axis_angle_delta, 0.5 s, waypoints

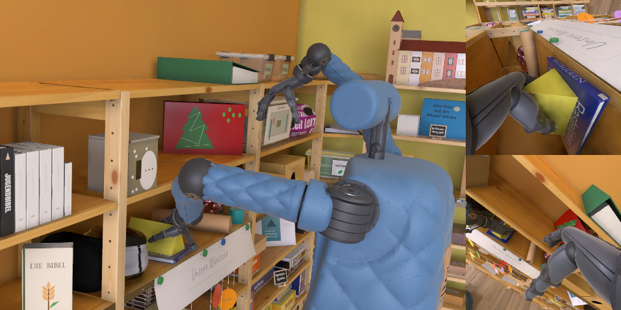R 359 -243 417, 0 0 -100, 100 0 0, 96, tips 17 -13 122, 29 106 124, 6 107 125, -18 107 121. L 631 -33 52, 84 1 -55, 0 100 0, 62, tips 17 -8 124, 27 -85 124, 6 -87 125, -16 -87 121. Camera -234 1415 594, 40 -90 -17, -91 -41 6

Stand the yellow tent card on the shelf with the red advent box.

right position: 0.0 0.0 0.0
left position: 0.0 0.0 -0.1; gripper: 5.4; thumb: 0.0 -0.2 0.0; index: 0.0 0.4 0.0; middle: 0.0 0.5 0.0; ring: 0.0 0.5 0.0
